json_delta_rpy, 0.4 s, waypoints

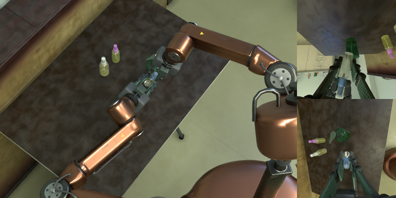R 673 188 942, 19 23 -95, -46 -84 -30, 20. L 683 204 883, 69 -51 -51, 70 65 29, 28. Camera -237 411 2587, 44 -10 -89, -14 -99 4

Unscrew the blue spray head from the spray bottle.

{"right": {"position": {"x": -1.1, "y": -0.8, "z": 0.3}, "rotation": {"roll": -15.7, "pitch": -6.5, "yaw": 58.4}, "grip": 0.00}, "left": {"position": {"x": -0.1, "y": 0.3, "z": -0.2}, "rotation": {"roll": 0.1, "pitch": 0.1, "yaw": 0.0}, "grip": 0.00}}
